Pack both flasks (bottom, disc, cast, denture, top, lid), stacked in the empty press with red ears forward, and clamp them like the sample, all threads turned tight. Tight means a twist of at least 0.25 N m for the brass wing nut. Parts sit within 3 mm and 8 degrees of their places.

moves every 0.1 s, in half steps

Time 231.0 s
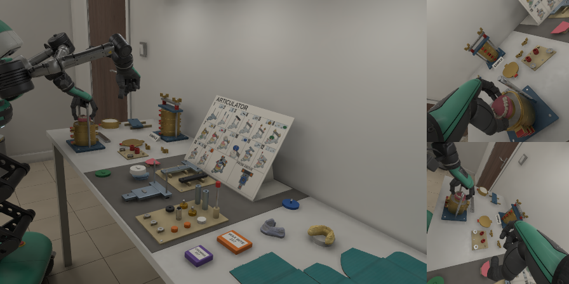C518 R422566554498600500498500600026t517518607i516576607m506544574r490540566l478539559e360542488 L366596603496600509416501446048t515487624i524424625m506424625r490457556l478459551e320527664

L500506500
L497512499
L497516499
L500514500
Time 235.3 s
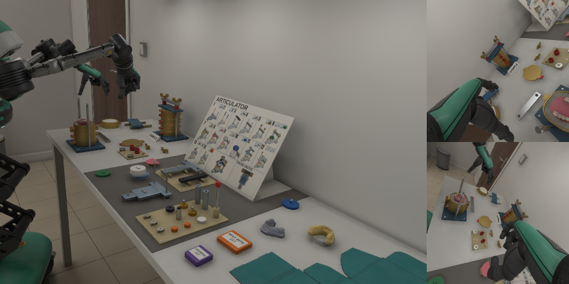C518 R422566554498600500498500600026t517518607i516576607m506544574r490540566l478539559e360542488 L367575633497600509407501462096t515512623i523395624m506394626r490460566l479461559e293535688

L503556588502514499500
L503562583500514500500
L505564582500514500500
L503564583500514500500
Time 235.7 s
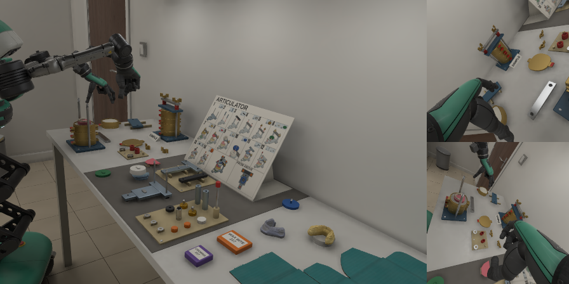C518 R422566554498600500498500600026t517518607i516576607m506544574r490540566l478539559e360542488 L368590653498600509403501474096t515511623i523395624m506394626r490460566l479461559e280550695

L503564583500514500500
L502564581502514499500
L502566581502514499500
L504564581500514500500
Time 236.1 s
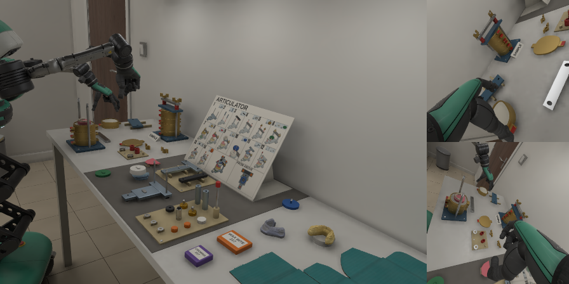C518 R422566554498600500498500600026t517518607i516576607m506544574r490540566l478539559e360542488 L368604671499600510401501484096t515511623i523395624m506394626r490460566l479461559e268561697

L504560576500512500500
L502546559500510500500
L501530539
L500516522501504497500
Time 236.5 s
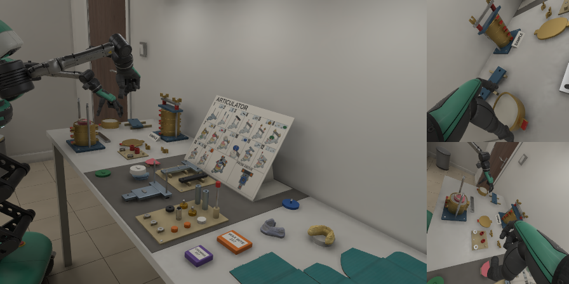C518 R422566554498600500498500600026t517518607i516576607m506544574r490540566l478539559e360542488 L369612682500600510400501490096t515511623i523395624m506394626r490460566l479461559e263565697

L500510513
L500506509
L500504504500500500500
L499502503
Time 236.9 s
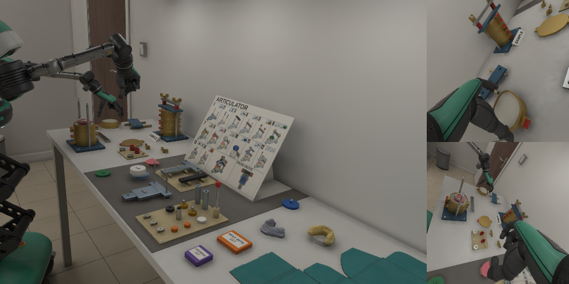C518 R422566554498600500498500600026t517518607i516576607m506544574r490540566l478539559e360542488 L369614684500600510400501491096t515511623i523395624m506394626r490460566l479461559e262565696

hold
hold
hold
L501510502501502502500
L501522502501504502500
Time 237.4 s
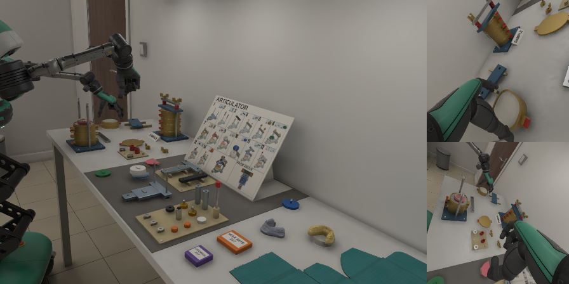C518 R422566554498600500498500600026t517518607i516576607m506544574r490540566l478539559e360542488 L369615684500599510400501492096t515511623i523395624m506394626r490460566l479461559e262565696

L501526502
L500524500
L498520501
L498516501
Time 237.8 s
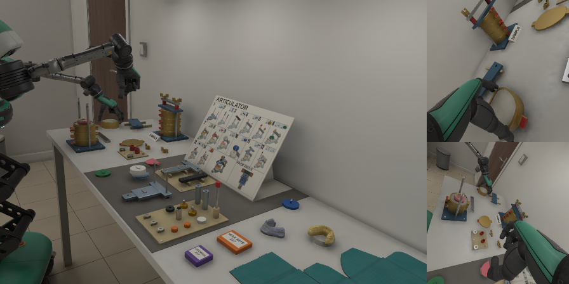C518 R422566554498600500498500600026t517518607i516576607m506544574r490540566l478539559e360542488 L369620685500599510400501493096t515511623i523395624m506394626r490460566l479461559e262565697

L500510500
L500506500
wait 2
L499500498
hold
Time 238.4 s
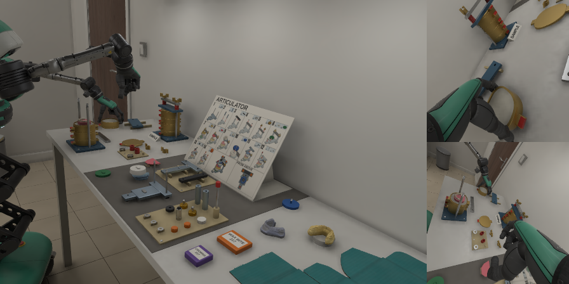C518 R422566554498600500498500600026t517518607i516576607m506544574r490540566l478539559e360542488 L369622684500599510400500493096t515512623i523395624m506394626r490460566l479461559e262566697

L500500500t500496501i500505501m500502500
Lt500494501i500508501m500504500
Lt500498501i500504501m500504500
Lt500499501i500500501m500504500
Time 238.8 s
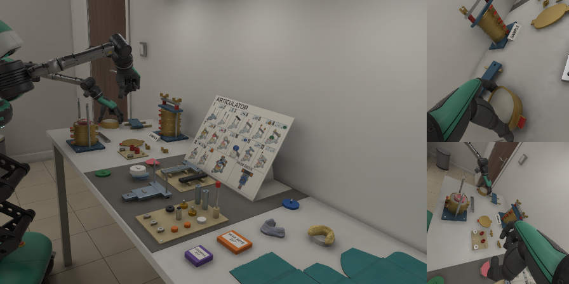C518 R422566554498600500498500600026t517518607i516576607m506544574r490540566l478539559e360542488 L369622685500599510400500493096t515511623i524398625m506398626r490460566l479461559e262566697

Lm500504500
Lm500504500
Lt500501500i500501500m500504500
Lm500505500
Lm500505500
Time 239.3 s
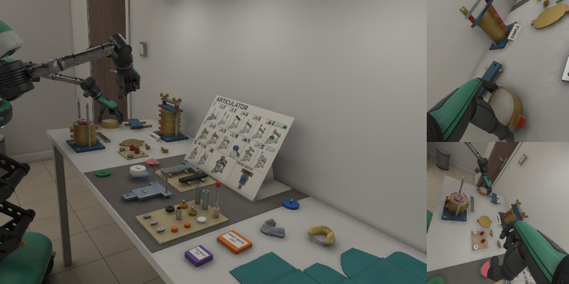C518 R422566554498600500498500600026t517518607i516576607m506544574r490540566l478539559e360542488 L369622685500599510400501493096t515512623i524397625m506404625r490460566l479461559e262566697

Lt500499501i500502501m500500499
Lt500488503i500507502m500505500r500500499l500500499
Lt500475505i499514503m500511500r500500497l500500497
Lt500467504i499518503m500516499
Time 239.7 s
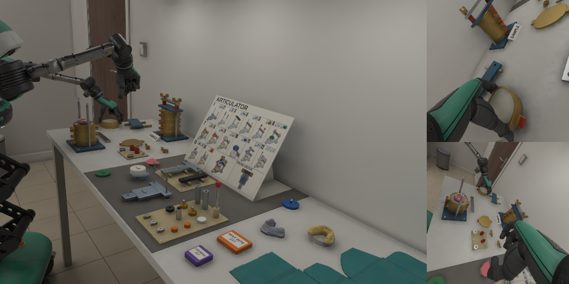C518 R422566554498600500498500600026t517518607i516576607m506544574r490540566l478539559e360542488 L369622685500599510400500493092t515509624i524399626m506405625r490460564l479461557e262566697

Lr500500497
Lt501468504i499518502m500517499r500500497l501499498
Ll501499498
Lm500517499r500500497l501499498
L499498498t501468503r500500497l500500498
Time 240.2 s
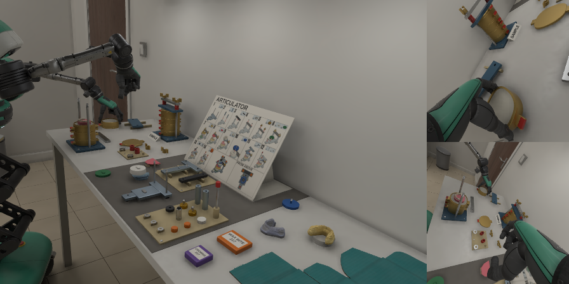C518 R422566554498600500498500600026t517518607i516576607m506544574r490540566l478539559e360542488 L369622685500599510400500493090t515508624i524401626m506406625r490460560l479460554e262566697

L499488489
L498476479r500499498l500500498
L499452461
L500428445
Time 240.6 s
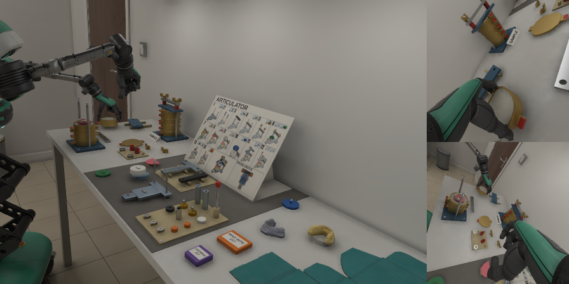C518 R422566555498600500498500600026t517518607i516576607m506544574r490540566l478539559e360542488 L369616679500599510400500493089t515508624i524401626m506406625r491459558l479460552e263565697

L499416434r499499499l500499499
L497416430
L496418428e532470502
Re498496501 L498418428i498516502r500499499l500499499e536460500
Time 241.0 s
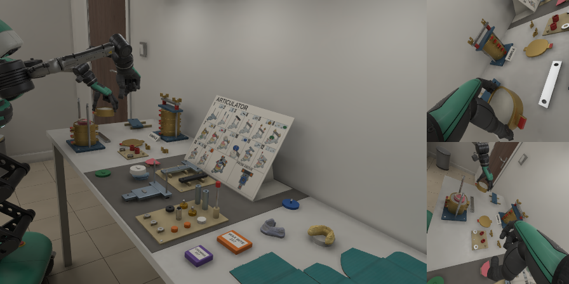C518 R422566555498600500498500600026t517518607i516576607m506544574r490540566l478539559e360542488 L369599664500599510400501493089t515508624i524401626m506406625r490458557l478459551e268561697

L498416428e540456496
L496418428e541454493
L497418430e544448490
L497418430
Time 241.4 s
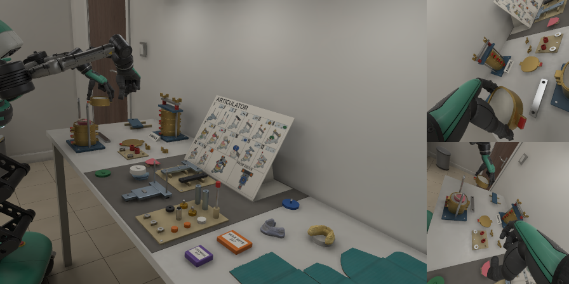C518 R422567554498600500498500600026t517518607i516576607m506544574r490540566l478539559e360542488 L368585651500599511400500493089t515508624i524401625m506406625r490458556l478458551e276551696

L498416428
L495420427
L495424422
L497432417e543436465
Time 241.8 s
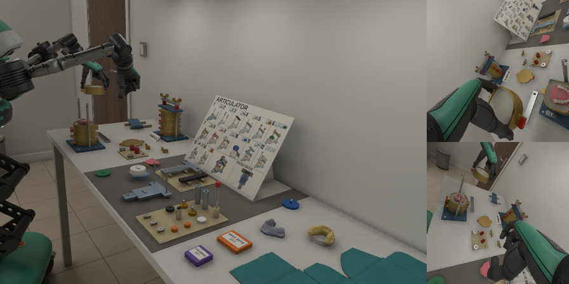C518 R422566555498600500498500600026t517518607i516576607m506544574r490540566l478539559e360542488 L367568635500599511400500493089t515507624i524401625m506405625r490458556l478458551e287539691

L498446410e545432456
L495460404
L494486401
L494514405
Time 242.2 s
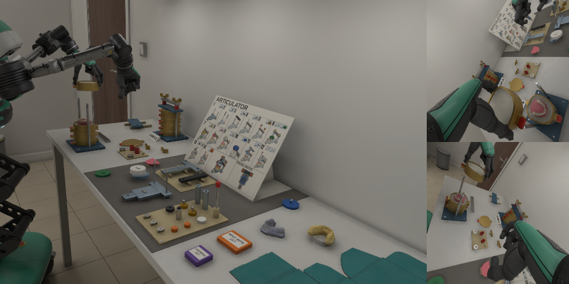C518 R422566554498600500498500600026t517518607i516576607m506544574r490540566l478539559e360542488 L366562613499599511400500493089t515507624i524401625m506405625r490458556l478458551e297526681

L495552427e544482463
L498578450e535496476
L498594474e530510488
L497592488e525518497
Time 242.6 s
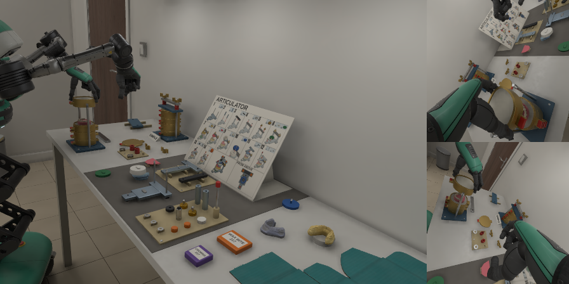C518 R422566554498600500498500600026t517518607i516576607m506544574r490540566l478539559e360542488 L366579603499599511400500493089t515507624i524401625m506405625r490458556l478458551e306525675

L496572497
L497546499
L500524500
L500512500
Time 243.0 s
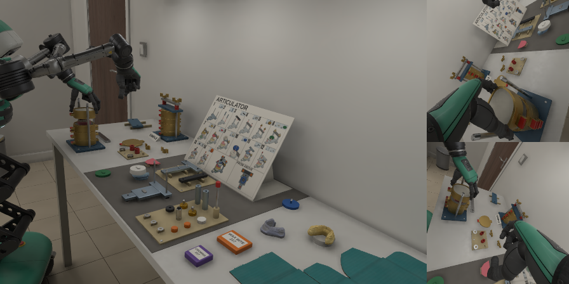C518 R422566554498600500498500600026t517518607i516576607m506544574r490540566l478539559e360542488 L366589603500599510400500493089t515507624i524401625m506405626r490458556l478458551e309528675

L498506501
L498504501
Lt500470503i498517502r500499499
L499498498
